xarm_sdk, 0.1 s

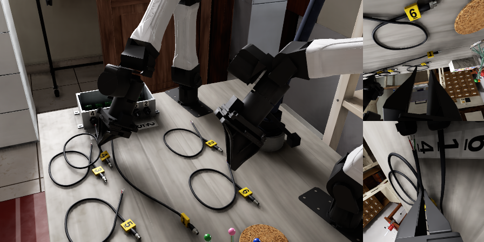R 405 -208 31, 52 7 -85, -85 15 -51, 4. L 229 120 110, 66 -9 -75, 42 87 26, 26. Camera 649 547 603, -46 -69 -55, -84 55 1
right.set_servo_cartesian([405.3, -208.2, 31.0, -148.9, 7.9, -95.2])
right.set_gripper_position(44)
left.set_servo_cartesian([228.9, 120.4, 109.7, 160.7, 37.6, 142.3])
left.set_gripper_position(294)

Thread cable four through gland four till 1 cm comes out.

right.set_servo_cartesian([406.5, -211.0, 31.5, -148.7, 8.0, -95.9])
right.set_gripper_position(0)
left.set_servo_cartesian([228.9, 120.3, 109.8, 160.7, 37.7, 142.4])
